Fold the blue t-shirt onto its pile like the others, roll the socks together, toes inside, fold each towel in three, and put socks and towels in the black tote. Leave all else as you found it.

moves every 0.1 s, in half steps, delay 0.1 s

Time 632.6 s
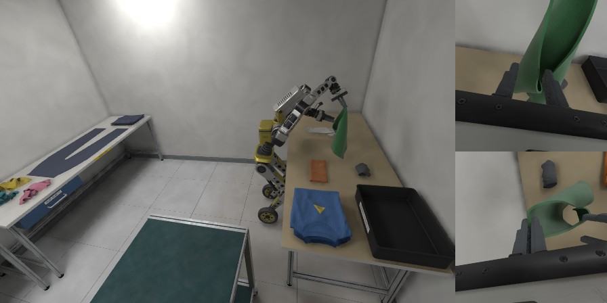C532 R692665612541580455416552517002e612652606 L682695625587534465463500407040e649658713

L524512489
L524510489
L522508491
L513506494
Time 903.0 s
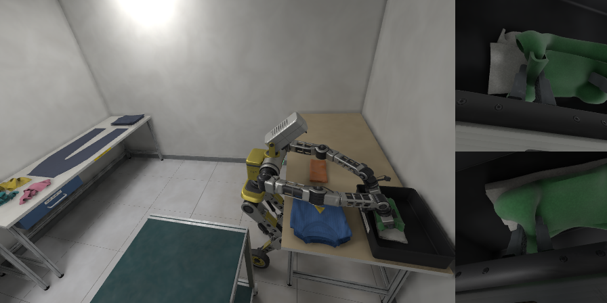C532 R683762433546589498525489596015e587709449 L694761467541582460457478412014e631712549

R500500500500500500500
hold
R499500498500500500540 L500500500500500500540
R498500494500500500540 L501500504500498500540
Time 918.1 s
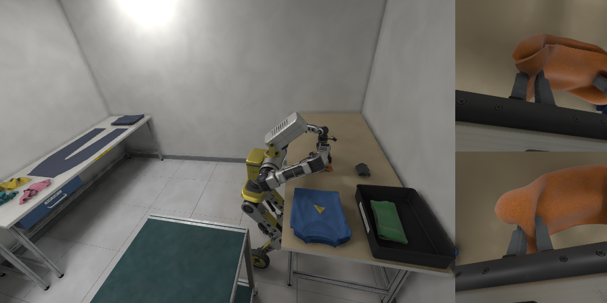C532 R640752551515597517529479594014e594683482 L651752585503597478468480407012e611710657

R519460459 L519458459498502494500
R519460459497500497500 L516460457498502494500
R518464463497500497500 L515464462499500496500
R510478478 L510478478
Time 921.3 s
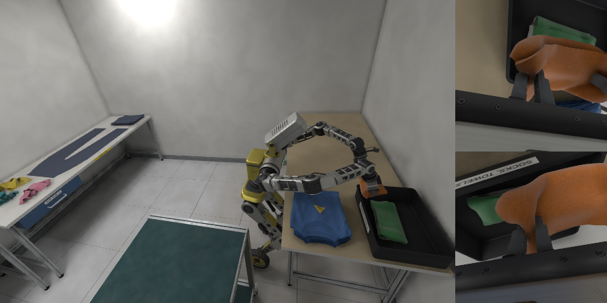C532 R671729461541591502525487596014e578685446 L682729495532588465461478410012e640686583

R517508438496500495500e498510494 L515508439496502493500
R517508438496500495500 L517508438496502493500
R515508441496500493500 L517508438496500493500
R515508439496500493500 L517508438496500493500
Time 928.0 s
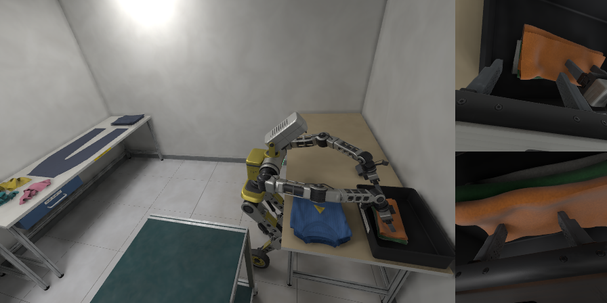C532 R687764437547587484532500595082e589708452 L691742481538587468465482408088e637696563

R500512500 L499492509
R500512500 L499492509501500502500
R500512500 L500492506503500503500
R500512500 L499494504
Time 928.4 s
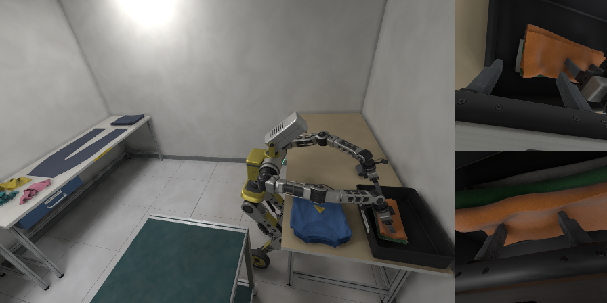C532 R687766437547587484532500595082e589709452 L690740483537588469465482408088e637695564

hold
hold
hold
L502502499
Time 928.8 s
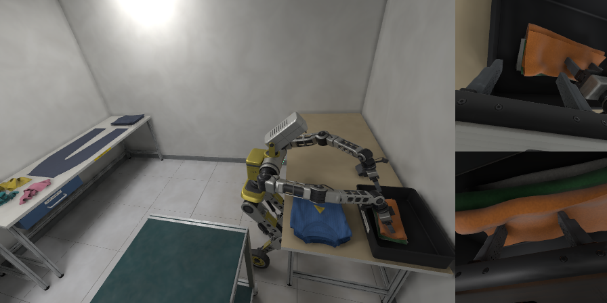C532 R687766437548586484532500595082e589709452 L690739484536588470465483408088e637694564

hold
R500506500
R499504496
R498504492
R497506490
R496506489
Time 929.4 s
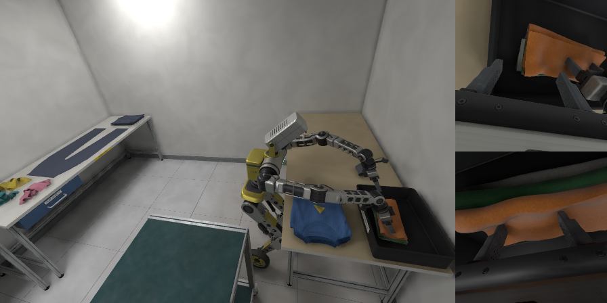C532 R687766437548586484532500595082e589709452 L690739484536588470465483408088e637694564

R496506487
R495506485
R495506485
R496506489
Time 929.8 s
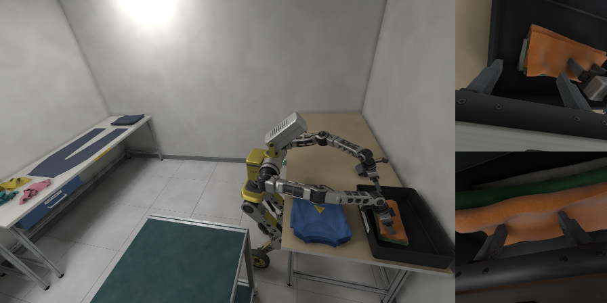C532 R686766435548586484532500595082e589709451 L690739484536588470465483408088e637694564

R498506492
R498506494
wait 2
R498506492
R496506489
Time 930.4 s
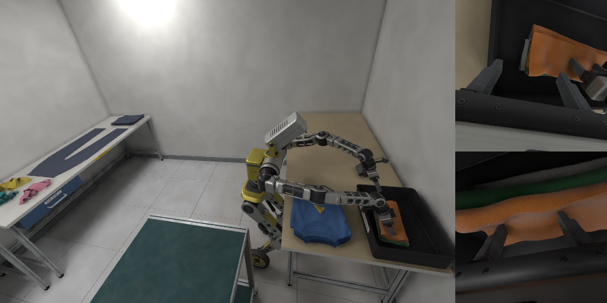C532 R686766434548586484531500595082e589709451 L690739484536588470465483408088e637694564

R495506485
R495504485
R495504483
R494506481
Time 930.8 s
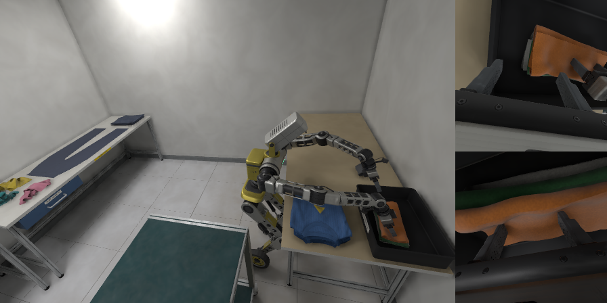C532 R685766432548586484532500595082e588710450 L690739484536588470465483408088e637694564

R494506479
R491506478
R491506478
R493506477
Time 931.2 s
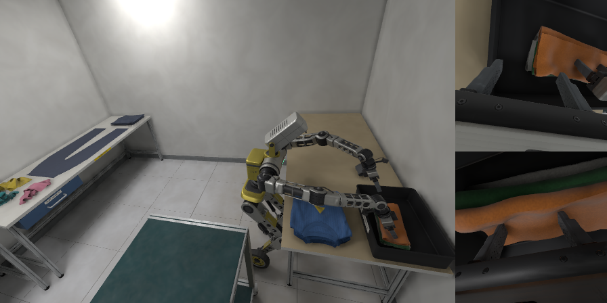C532 R684766429548587484532500595082e587710449 L690739484536588470465483408088e637694564

R493506477
R494506479
R494506479
R492506480
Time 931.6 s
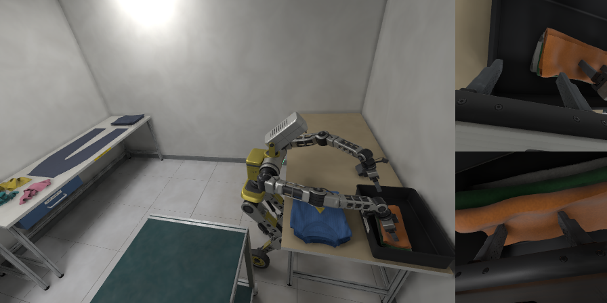C532 R683766425548586484532500595082e587711448 L690739484536588470465483408088e637694564

R492506480
R494506479
R495506485
hold
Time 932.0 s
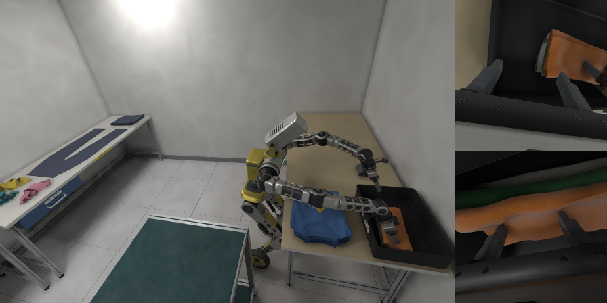C532 R682766421548586484532500595082e586711447 L690739484536588470465483408088e637694564

hold
hold
R495498497 L502498508500494500522
R493490498 L505496517500488500500
R494484500 L505494524502484499500
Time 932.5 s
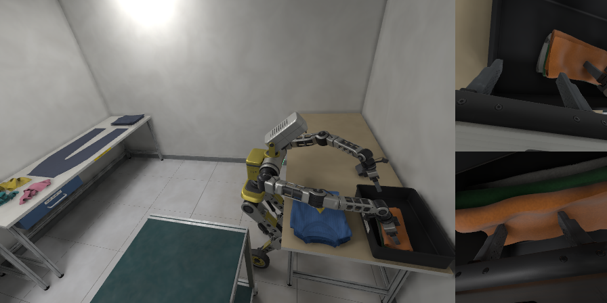C532 R682765421548586484532500595082e586711447 L691739484537588471467483407093e637694564

R494482502 L505494524502484499500
R496480501 L505494522502486499500
R497478503 L506494525500484500500
R495478506 L507498531501478502500
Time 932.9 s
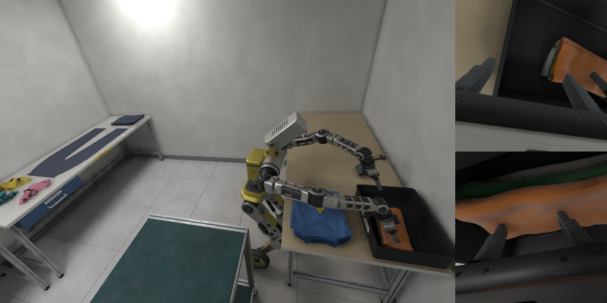C532 R681762421547587484532500595082e584708445 L692738489540588476477484404110e637692567

R492476509502500501500 L512500538501472502500
R493476511502498501500 L512502540501468502500
R493476511502498501500 L511504543501468502500
R492476509502498501500 L511504543501468502500
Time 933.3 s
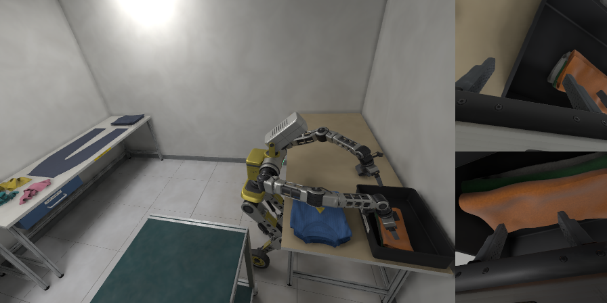C532 R679757423547587485531499595082e583705444 L694738497543589484497484401110e638690570

R493476511503498503500 L512504545501468502500
R493476511 L511504543501468502500
R493476511 L511502543502468501500e496490507
R492476509502498501500e494478500 L511502543502468501500e497490505
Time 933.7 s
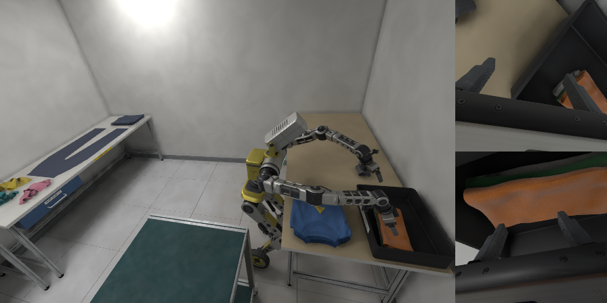C532 R678751425546588487530498595082e581702443 L696739507544590495521484403110e638689573

R493476511503498503500 L511502543501468502500
R493476511 L511504543501468502500
R493478512502498501500 L511504543501468502500
R493480511502498501500 L512508545501470502500
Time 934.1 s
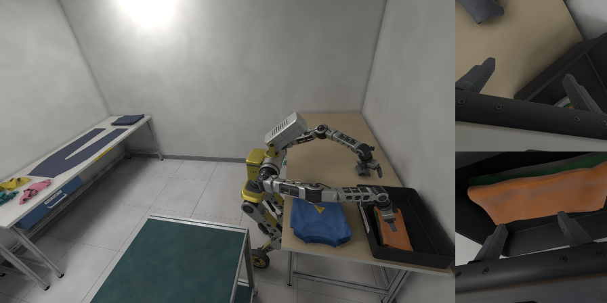C532 R676746427545589489529497596082e580697443 L698739516543590506544485411110e638687575

R493484511503498503500 L514514546499468502500
R493486511503498503500 L515518548499468502500
R492486509502496501500 L515518548501468502500
R490484509502496501500 L514516546501468502500
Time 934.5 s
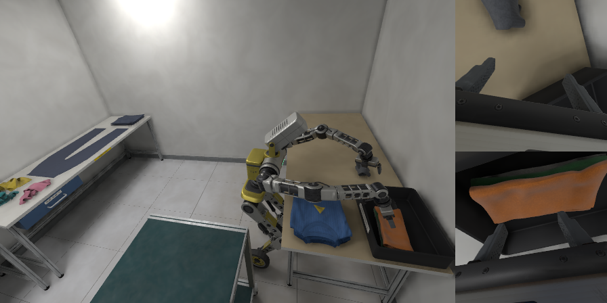C532 R675742429543590491528496596082e579695442 L701742526539591516564486424110e639688577

R493484511 L513516544499468502500
R493486512503498503500 L516516545499468502500
R493486512 L517516547501468502500
R493486511503496503500 L514516546500470500500
